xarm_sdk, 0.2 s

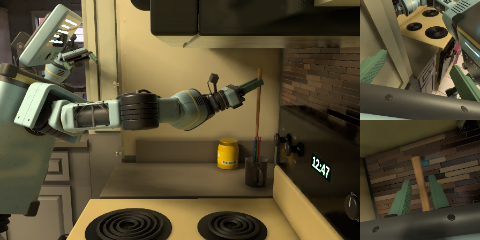R 559 -680 359, 66 -62 43, -68 -73 -1, 30. L 393 82 401, -23 -90 -37, -89 35 -30, 110. Camera -461 -1203 459, 75 63 -20, 65 -76 0
right.set_servo_cartesian([559.2, -679.7, 359.0, -1.2, -64.4, 138.2])
right.set_gripper_position(232)
left.set_servo_cartesian([392.8, 82.3, 400.6, -140.7, -61.8, -147.0])
left.set_gripper_position(850)

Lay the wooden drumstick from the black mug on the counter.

right.set_servo_cartesian([559.9, -680.4, 359.0, -1.2, -64.5, 138.2])
left.set_servo_cartesian([392.7, 82.3, 400.6, -140.7, -61.8, -147.0])
